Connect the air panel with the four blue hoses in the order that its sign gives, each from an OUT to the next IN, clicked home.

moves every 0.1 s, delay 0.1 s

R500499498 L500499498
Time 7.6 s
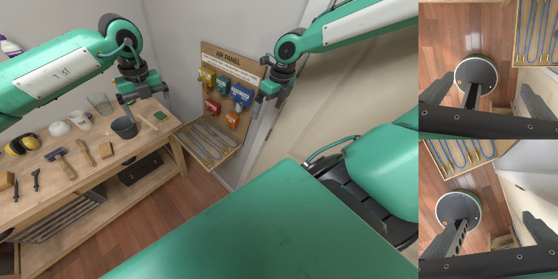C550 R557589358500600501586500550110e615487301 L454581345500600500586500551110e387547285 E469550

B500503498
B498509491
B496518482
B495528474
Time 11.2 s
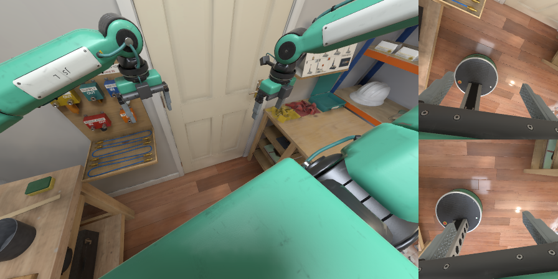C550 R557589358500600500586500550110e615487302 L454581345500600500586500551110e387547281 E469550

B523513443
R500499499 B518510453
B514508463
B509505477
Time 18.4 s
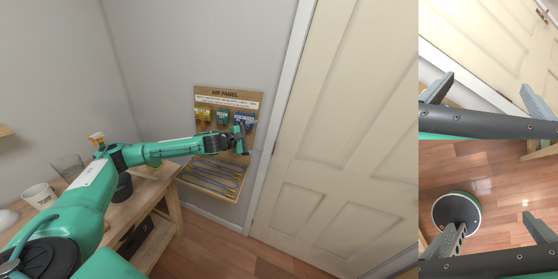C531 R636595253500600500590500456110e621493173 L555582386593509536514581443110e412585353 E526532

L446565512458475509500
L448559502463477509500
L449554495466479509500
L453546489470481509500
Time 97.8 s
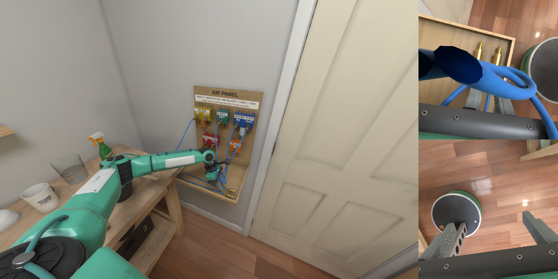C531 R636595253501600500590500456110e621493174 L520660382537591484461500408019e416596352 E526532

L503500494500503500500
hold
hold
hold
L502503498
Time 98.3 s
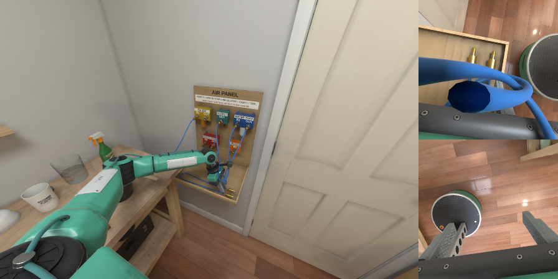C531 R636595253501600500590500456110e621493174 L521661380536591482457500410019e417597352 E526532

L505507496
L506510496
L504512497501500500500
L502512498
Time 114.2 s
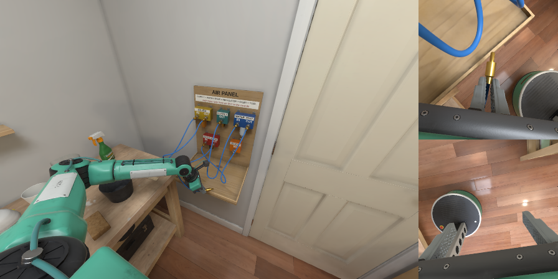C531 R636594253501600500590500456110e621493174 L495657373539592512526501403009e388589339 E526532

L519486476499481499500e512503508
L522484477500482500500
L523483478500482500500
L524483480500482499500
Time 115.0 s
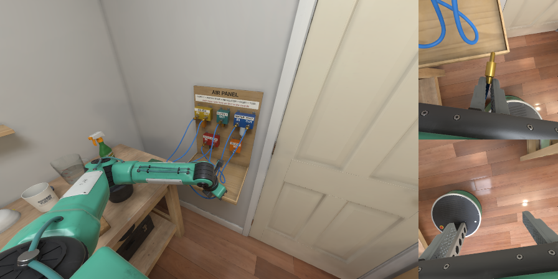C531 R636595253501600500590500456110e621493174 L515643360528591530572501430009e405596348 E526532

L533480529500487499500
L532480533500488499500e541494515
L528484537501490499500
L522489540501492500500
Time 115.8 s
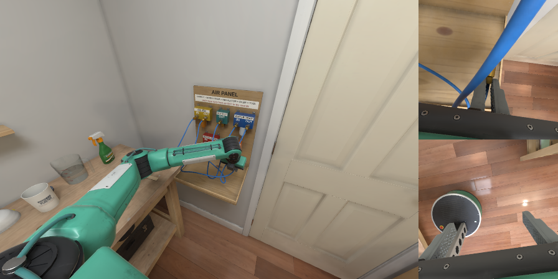C531 R636595253501600500590500456110e620493173 L536634393519591537588501452009e434594357 E526532

L499500538501498500500e510494503
L498497531501498500500e509495502
L498496520500498500500e507497501
L498497511
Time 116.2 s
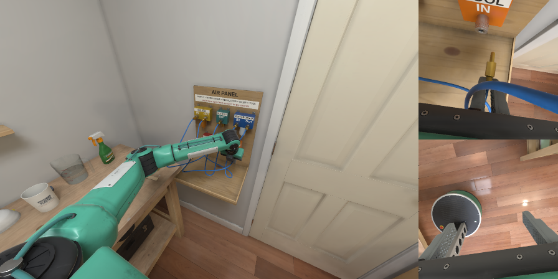C531 R636595253501600500590500456110e621493173 L536634408518591538589501455009e438592358 E526532

L499498504
hold
hold
hold
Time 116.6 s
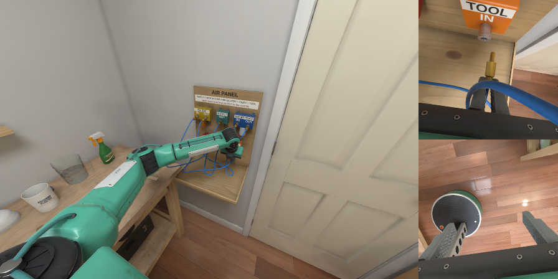C531 R636595253501600500590500456110e621493173 L536634410518591538590501456009e439591358 E526532

hold
L495498504500499499500
L493498509
L493498512
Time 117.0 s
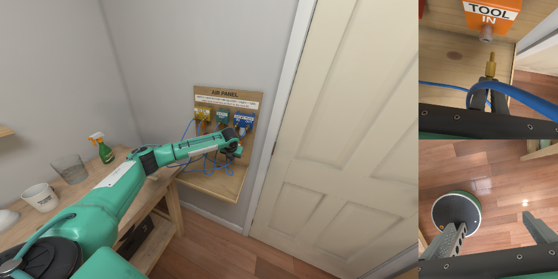C531 R636595253500600500590500456110e621493173 L535633412518590539590500456009e439591358 E526532

L495498513501500499500
L499498513
L503499512
L505500513
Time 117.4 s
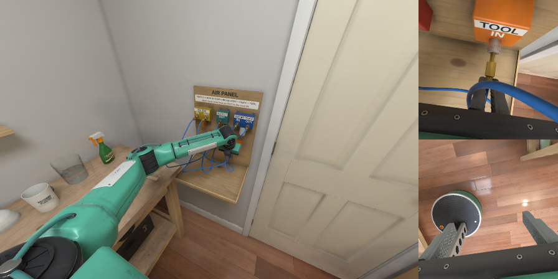C531 R636595253501600500590500456110e621493174 L535633417519590539590500456009e439591358 E526532

L506500515
L506501517
L507502520
L507502518
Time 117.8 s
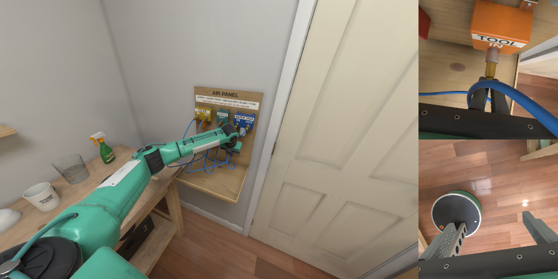C531 R637595254501600501590500456110e622493175 L537633422518591537590500456009e445591360 E526532

hold
L504501513
L501501507
L499500503
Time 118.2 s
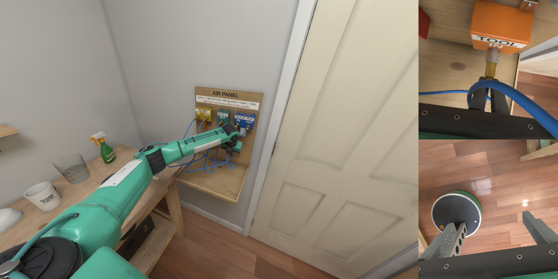C531 R637595254501600501590500456110e622493176 L537633422517591537590500456009e446591361 E526532

L498499499e491499500
L499499499
L499499499
hold
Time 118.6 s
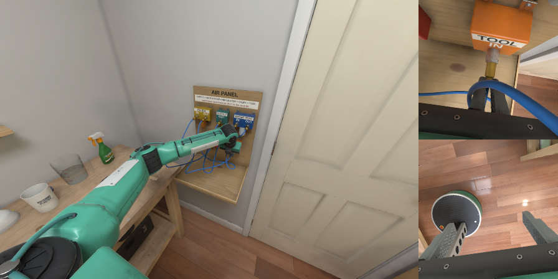C531 R636595253500600500590500456110e621493174 L536633420518590539590501457009e442590359 E526532

L499499499500500499500
L499499499500500499517
hold
hold
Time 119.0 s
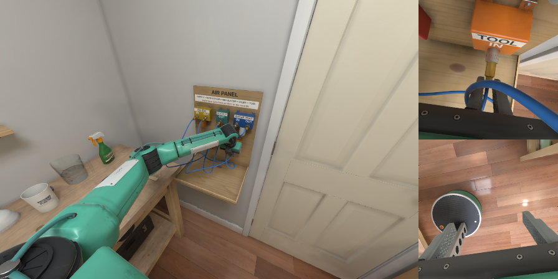C531 R636595253500600500590500456110e621493173 L536633420519590540590500457025e442590359 E526532

hold
L498499499
L497498496
L495496491
L492493482
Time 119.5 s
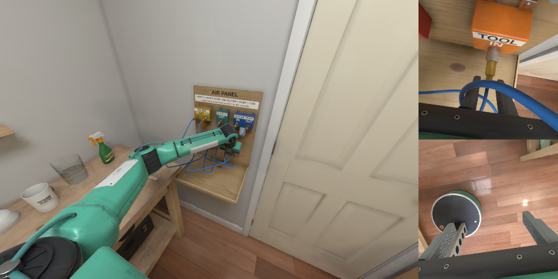C531 R636595253500600500590500456110e621493173 L535633419519590540590500457026e441590359 E526532

L491491473
L493491463
L494492455
L497495449e488501498
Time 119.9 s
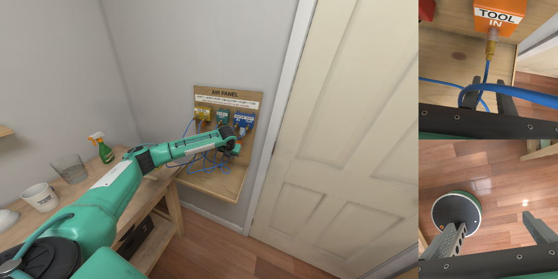C531 R636595253501600500590500456110e621493173 L533630409519590540590500457026e435591358 E526532

L498499447e491502498
L495504448e492505497
L491508449
L488512448
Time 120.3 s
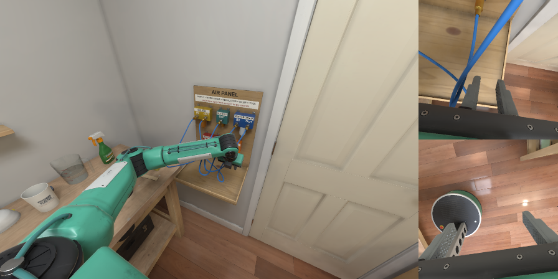C531 R636595253500600500590500456110e621493173 L531629387519590540590500457026e429592357 E526532

L485516450
L483517451
L484516452e490511493
L485515456e492509494
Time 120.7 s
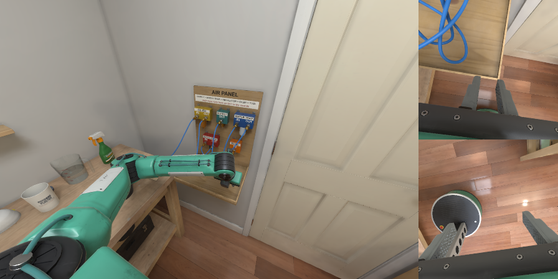C531 R636595253501600500590500456110e621493174 L525636365519590540590500457026e423598354 E526532

L487512464
L491509474
L494505484
L497502492
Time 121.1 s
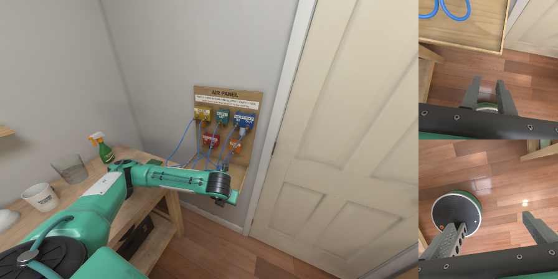C531 R636595253501600500590500456110e621493174 L520641350519590540590500457026e421602351 E526532

hold
hold
hold
hold
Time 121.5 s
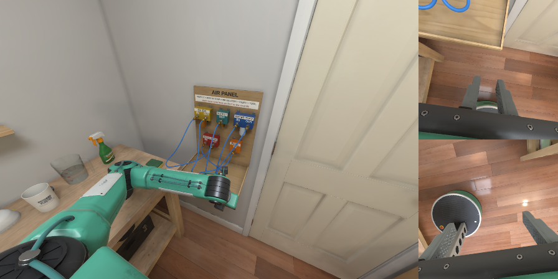C531 R636595253501600500590500456110e621493174 L520642348519590539590500457026e420602351 E526532

hold
L499499500
hold
hold
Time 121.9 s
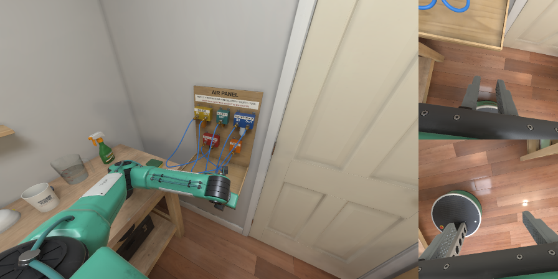C531 R636595253501600500590500456110e621493174 L520642348519590539590500457026e420602351 E526532

hold
hold
hold
hold
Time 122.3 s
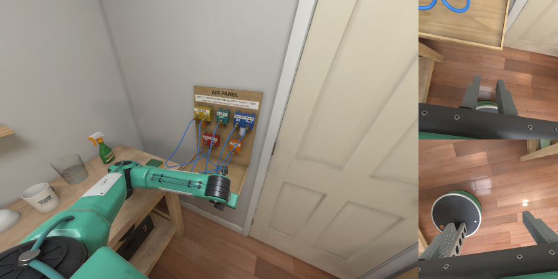C531 R636595253501600500590500456110e621493174 L520642348519590539590500457026e420602351 E526532

hold
hold
hold
hold
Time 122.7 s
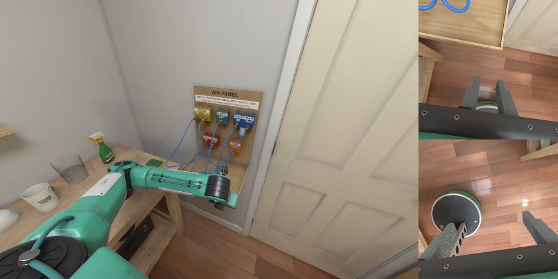C531 R636595253501600500590500456110e621493174 L520642348519590539590500457026e420602351 E526532

done
